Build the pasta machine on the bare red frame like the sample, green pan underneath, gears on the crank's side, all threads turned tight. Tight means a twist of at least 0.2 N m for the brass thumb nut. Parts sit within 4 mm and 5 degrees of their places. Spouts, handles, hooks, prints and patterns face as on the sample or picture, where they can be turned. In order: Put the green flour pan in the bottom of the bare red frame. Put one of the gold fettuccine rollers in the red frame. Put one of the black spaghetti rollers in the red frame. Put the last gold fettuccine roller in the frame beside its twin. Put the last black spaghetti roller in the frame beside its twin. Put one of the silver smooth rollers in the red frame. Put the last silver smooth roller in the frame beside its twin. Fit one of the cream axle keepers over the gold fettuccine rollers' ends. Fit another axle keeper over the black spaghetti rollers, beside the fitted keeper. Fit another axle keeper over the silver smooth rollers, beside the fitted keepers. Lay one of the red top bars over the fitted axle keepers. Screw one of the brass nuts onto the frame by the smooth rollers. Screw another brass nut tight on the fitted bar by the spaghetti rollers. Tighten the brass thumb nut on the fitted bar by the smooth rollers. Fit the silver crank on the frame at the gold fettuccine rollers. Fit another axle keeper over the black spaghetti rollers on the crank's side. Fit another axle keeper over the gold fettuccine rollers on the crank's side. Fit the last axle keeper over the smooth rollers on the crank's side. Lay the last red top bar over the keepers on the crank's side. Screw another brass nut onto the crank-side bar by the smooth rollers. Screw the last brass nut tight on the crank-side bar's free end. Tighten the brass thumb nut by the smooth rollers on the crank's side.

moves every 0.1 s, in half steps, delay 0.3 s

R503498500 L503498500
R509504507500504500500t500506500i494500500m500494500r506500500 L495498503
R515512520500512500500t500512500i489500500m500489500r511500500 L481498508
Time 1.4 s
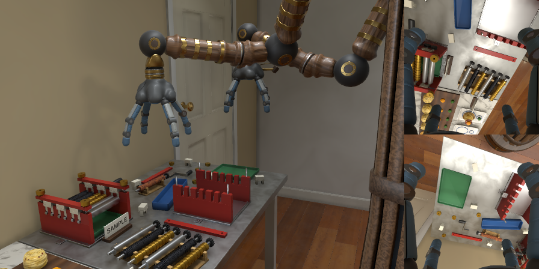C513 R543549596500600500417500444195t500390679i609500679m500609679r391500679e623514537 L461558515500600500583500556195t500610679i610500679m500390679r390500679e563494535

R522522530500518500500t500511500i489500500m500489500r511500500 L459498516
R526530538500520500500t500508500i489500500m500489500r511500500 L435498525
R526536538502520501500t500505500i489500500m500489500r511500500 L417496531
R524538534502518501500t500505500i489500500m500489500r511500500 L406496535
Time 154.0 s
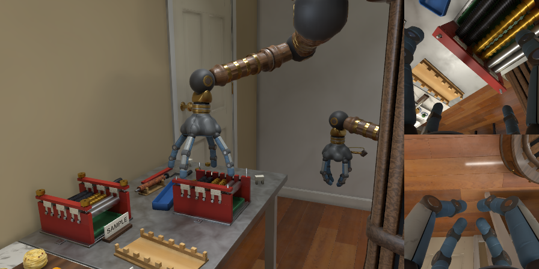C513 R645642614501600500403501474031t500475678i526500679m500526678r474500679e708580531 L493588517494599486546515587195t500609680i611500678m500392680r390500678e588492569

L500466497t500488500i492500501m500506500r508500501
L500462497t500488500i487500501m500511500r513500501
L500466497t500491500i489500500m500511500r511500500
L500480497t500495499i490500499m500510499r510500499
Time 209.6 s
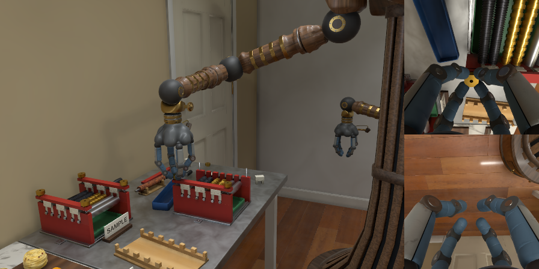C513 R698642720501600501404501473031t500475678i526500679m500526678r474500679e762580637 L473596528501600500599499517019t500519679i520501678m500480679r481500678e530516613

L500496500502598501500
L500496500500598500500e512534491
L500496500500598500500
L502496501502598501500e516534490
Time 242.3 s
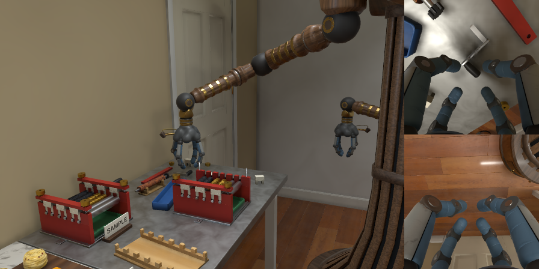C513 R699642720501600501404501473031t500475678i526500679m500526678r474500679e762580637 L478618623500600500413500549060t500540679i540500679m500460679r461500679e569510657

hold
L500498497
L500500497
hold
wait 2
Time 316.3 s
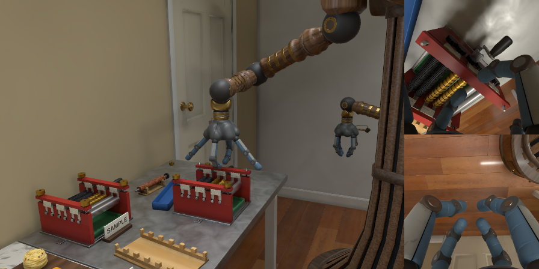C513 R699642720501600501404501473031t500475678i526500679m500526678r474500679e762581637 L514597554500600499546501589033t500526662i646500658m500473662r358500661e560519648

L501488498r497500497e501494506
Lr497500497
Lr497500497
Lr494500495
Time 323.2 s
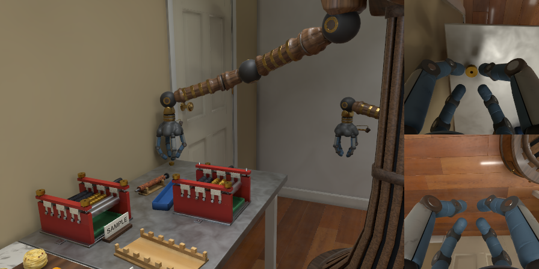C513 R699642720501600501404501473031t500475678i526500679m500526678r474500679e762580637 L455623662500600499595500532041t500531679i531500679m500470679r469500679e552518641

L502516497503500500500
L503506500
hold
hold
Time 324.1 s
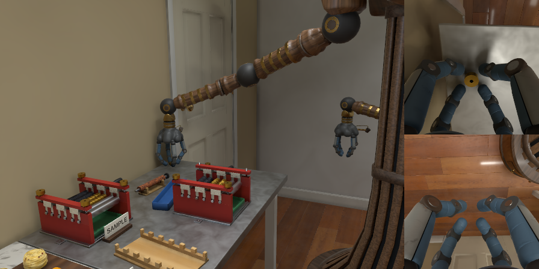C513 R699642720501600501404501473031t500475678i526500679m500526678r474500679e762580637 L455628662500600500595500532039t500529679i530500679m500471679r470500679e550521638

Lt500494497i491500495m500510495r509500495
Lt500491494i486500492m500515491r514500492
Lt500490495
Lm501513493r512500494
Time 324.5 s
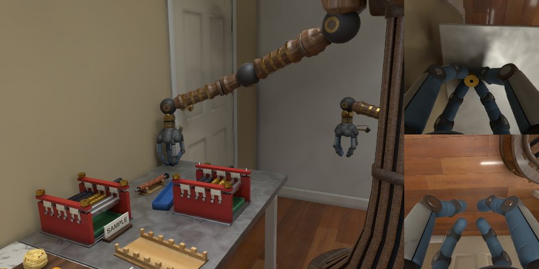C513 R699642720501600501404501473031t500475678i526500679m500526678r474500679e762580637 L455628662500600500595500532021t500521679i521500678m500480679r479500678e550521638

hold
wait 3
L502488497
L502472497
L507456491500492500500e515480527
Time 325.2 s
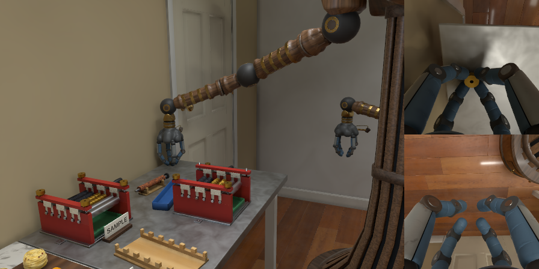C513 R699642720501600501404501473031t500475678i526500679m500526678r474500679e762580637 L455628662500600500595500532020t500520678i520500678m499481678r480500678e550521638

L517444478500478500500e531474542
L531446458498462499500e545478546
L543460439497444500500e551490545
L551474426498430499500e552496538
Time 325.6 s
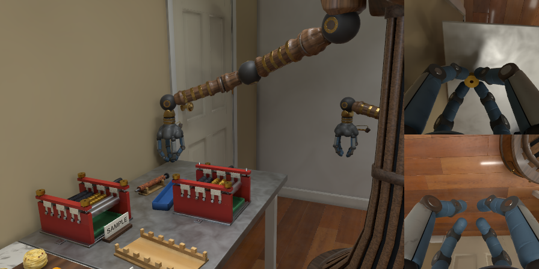C513 R698642720501600501404501473031t500475678i526500679m500526678r474500679e762581637 L456620659500600501592500540020t500520678i520500678m499481678r480500678e555517645

L556476416498422499500e547492534
L558476411498418499500e541488529
L561478410498418499500e536488526
L559478412498416499500e527484521
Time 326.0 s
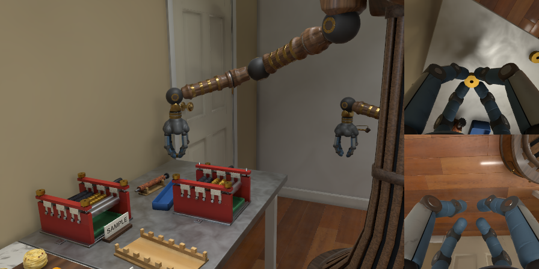C513 R699642720501600501404501473031t500475678i526500679m500526678r474500679e762580637 L467613644499600501562500579020t500520678i520500678m499481678r480500678e567515655

L558478413497416498500e519480518
L559478412498418496500e512478514
L561478410500418497500e509480512
L558476411498416499500t500491495i488501494e503474510
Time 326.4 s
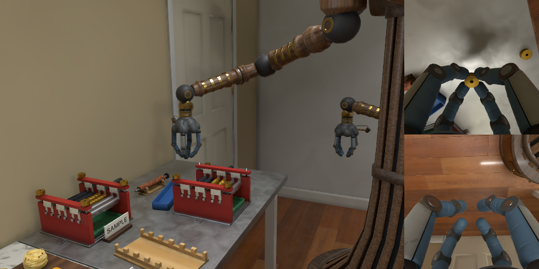C513 R699642720501600501404501473031t500475678i526500679m500526678r474500679e762580637 L480608625499600501503499600020t500520678i520500678m499481678r480500678e575511660

L558476411498416499500e495472506
L559478412498418499500e488470503
L558478411498418499500
L558476411498418499500
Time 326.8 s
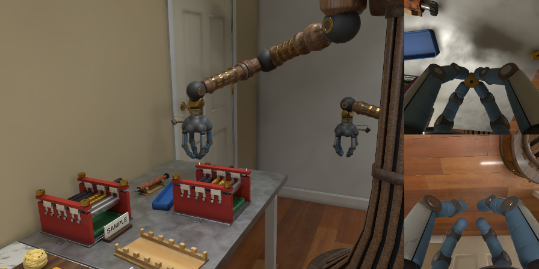C513 R699642720501600501404501473031t500475678i526500679m500526678r474500679e762580637 L493603606499600501443499582020t500520678i520500678m500481678r480500678e576505663

L558478411500418497500
L558478411500418497500
L558478411498418499500e458468482
L558476411498418499500
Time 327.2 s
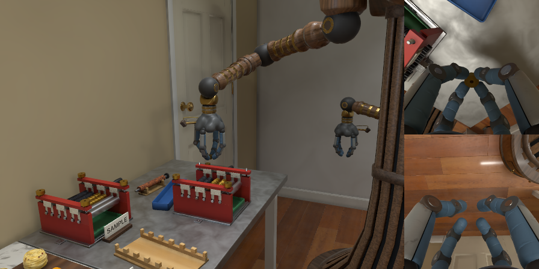C513 R699642720501600500404501473031t500475678i526500679m500526678r474500679e762581637 L506599587499600500406499533020t500520678i520500678m500481678r480500678e571498662

L558476413500418497500
L559478412500418497500
L556478412498418499500
L554478415498422499500
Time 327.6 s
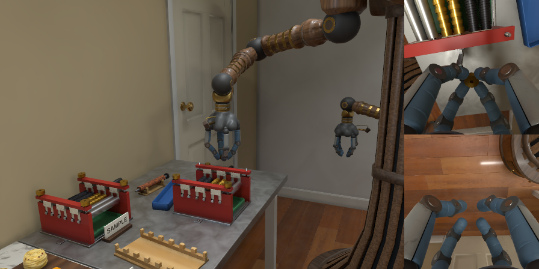C513 R699642720501600501404501473031t500475678i526500679m500526678r474500679e762580637 L519594568499600500405500470020t500520678i520500678m500481678r480500678e560492657

L553480422498430499500
L544484438500442500500e449478458
L529488457500460500500
L517492475498478499500
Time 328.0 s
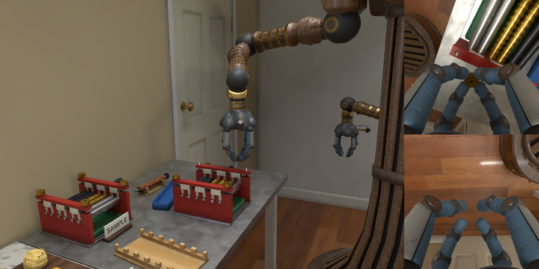C513 R699642720501600501404501473031t500475678i526500679m500526678r474500679e762580637 L531589550500600500438500422020t500520678i520500678m500481678r480500678e547487647

L507496491498492499500
hold
L501498498
hold
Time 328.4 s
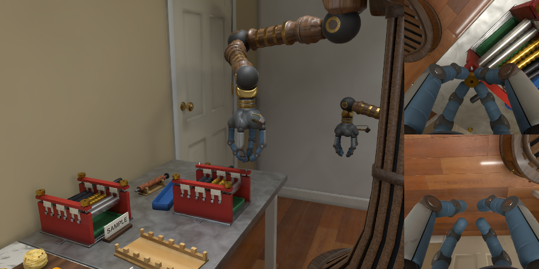C513 R699642720501600501404501473031t500475678i526500679m500526678r474500679e762581637 L535588543500600500455500410020t500520678i520500678m500481678r480500678e541485642

hold
hold
L501500498
hold
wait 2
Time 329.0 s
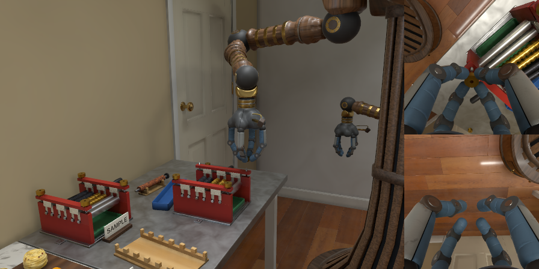C513 R699642720501600501404501473031t500475678i526500679m500526678r474500679e762581637 L535588543500600499455499411020t500520678i520500678m500481678r480500678e541485642

L501502498t500490495r511500495
L503506500
L503508500
L500510500
L500510500
L503510500
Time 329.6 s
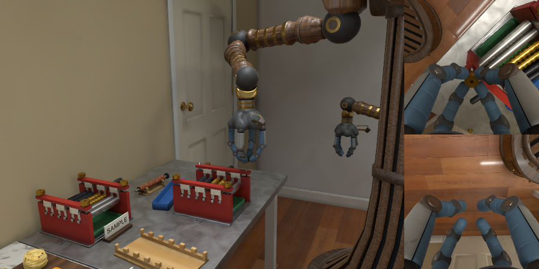C513 R699642720501600501404501473031t500475678i526500679m500526678r474500679e762581637 L535589543500600499455499411020t500520678i520500678m500481678r480500678e541486642

L503510500
L501510498
L501510498
L501510498
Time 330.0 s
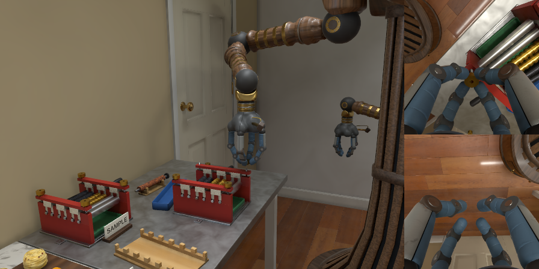C513 R699642720501600501404501473031t500475678i526500679m500526678r474500679e762581637 L535591544500600499455499411020t500520678i520500678m500481678r480500678e541488641

L501508498
L503508500500498500500
L503510500
L500510500
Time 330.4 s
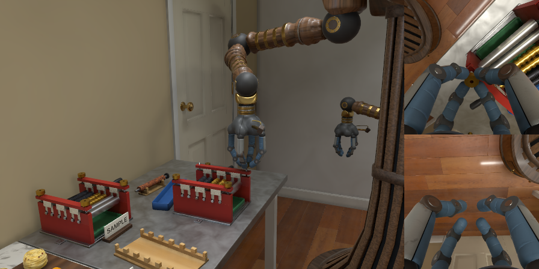C513 R699642720501600501404501473031t500475678i526500679m500526678r474500679e762581637 L535594543500600499455499411020t500520678i520500678m500481678r480500678e541489641

L501510498
L503508500
hold
hold
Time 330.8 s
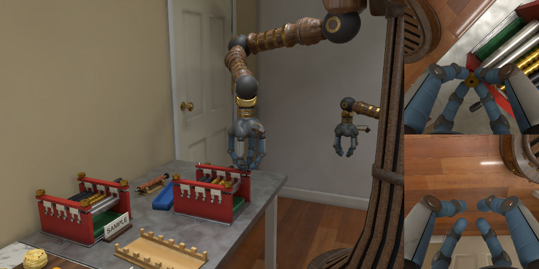C513 R699642720501600501404501473031t500475678i526500679m500526678r474500679e762581637 L535596543500600499456499410020t500520678i520500678m500481678r481500678e541491641

L501502498500544500500t500489493i487501493m501514492r512499493
L501498498501588498500t500488493i486501493m501515491r513499493
L501498498501602498500m502516491
L501498498502602501500m501516491
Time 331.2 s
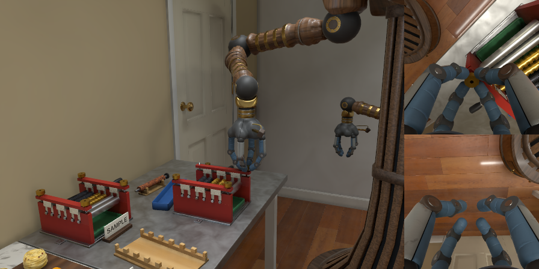C513 R699642720501600501404501473031t500475678i526500679m500526678r474500679e762581637 L535596543500600499452499412019t500520678i520500678m500481678r481500678e542493642

L501498498502602501500
L501498498500602500500
L501498498500602500500
L501498498502600501500
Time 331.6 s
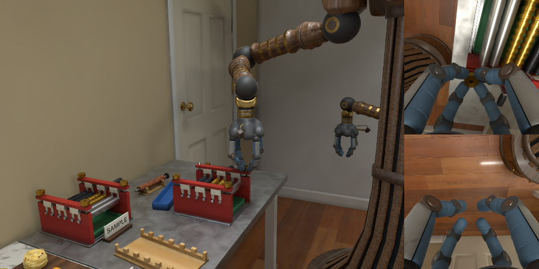C513 R698642720501600501404501473031t500475678i526500679m500526678r474500679e762581637 L535596543500600500404500471019t500520678i520500678m500481678r481500678e550508644

L501498498502600501500
L501498498502602501500
L501498498502602501500
L500498500500602500500
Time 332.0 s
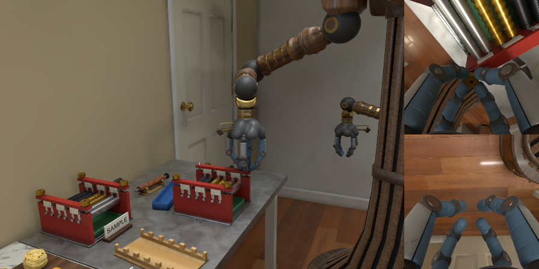C513 R699642720501600501404501473031t500475678i526500679m500526678r474500679e762581637 L535596543500600500411500546019t500520678i520500678m500481678r481500678e559524644

L500498500500602500500
L501498498502602501500
L501498498503600500500
L501498498503600500500
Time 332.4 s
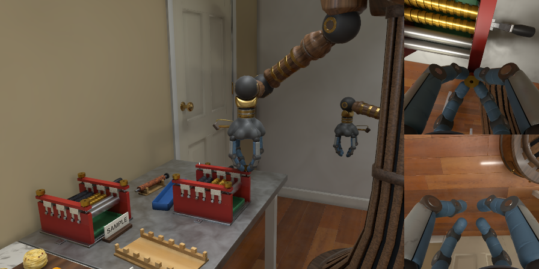C513 R699642720501600501404501473031t500475678i526500679m500526678r474500679e762581637 L535596543500600499480501598019t500519678i520500678m500480678r480500678e570541640

L501498498502602501500
L503498500502602501500
L503498500500598500500e534542463
L500498500500594500500e510512487
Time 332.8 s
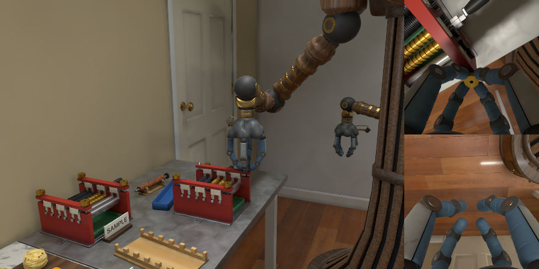C513 R699642720501600501404501473031t500475678i526500679m500526678r474500679e762581637 L535596543500600500546500589019t500519678i520500678m499480678r480500678e582557630

L500498500502592501500e498500499
L501498498502592501500e496498502
L501498498500592500500e498496503
L501498498500592500500e498496503
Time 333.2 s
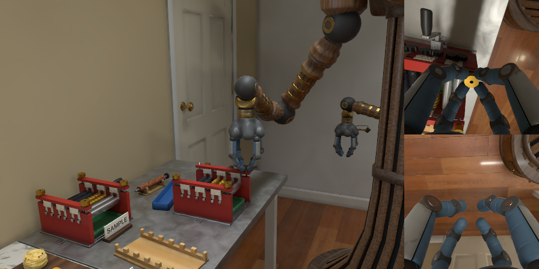C513 R699642720501600501404501473031t500475678i526500679m500526678r474500679e761581637 L535596543500600500594500533019t500519678i519500678m499480678r480500678e586563625

L501498498500592500500e498496503
L500498500500590500500e499498504
L500498500500590500500e499498504
L503498500500592500500e499498504
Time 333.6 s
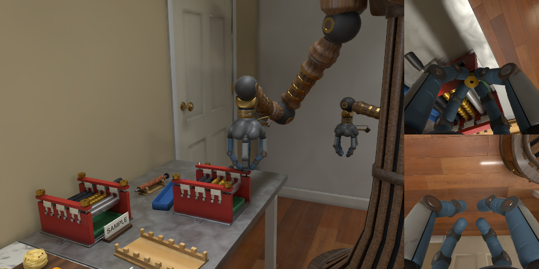C513 R698642720501600501404501473031t500475678i526500679m500526678r474500679e762581637 L535596543500600500593500463019t500519678i519500678m499480678r480500678e586563625

L503498500500586500500e499498504
L501498498500552500500e499498504
L501498498500518500500
hold
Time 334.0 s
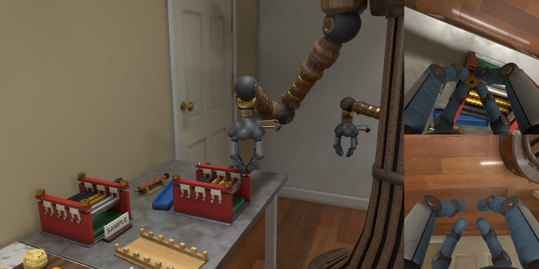C513 R699642720501600501404501473031t500475678i526500679m500526678r474500679e762581637 L535596543500600500547500412019t500520678i519500678m499481678r480500678e586563625

hold
Lt500491495i490501494m502512493r511500494e493488512
L503496500500496500500t500497498i496500498m501504498r504500498e484476523
L502496501500478500500t500501500i501500500m500499500r499500500e469458536
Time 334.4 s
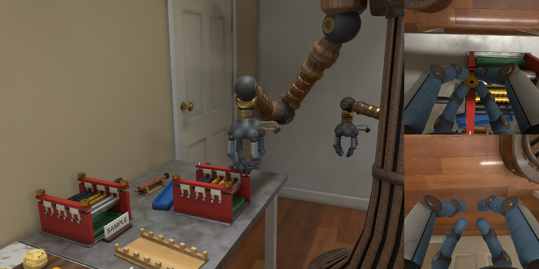C513 R699642720501600501404501473031t500475678i526500679m500526678r474500679e762581637 L535596543500600500533500405019t500520678i520500678m499481678r480500678e586563625

L500498500500456500500t500501500i501500500m500499500r499500500
L503498500500446500500t500501500i502500500m500498500r498500500e467454535
L503498500498436499500t500501500i502499500m500497500r498500500
L501498498498418499500t500505500i505499500m500494500r495500500
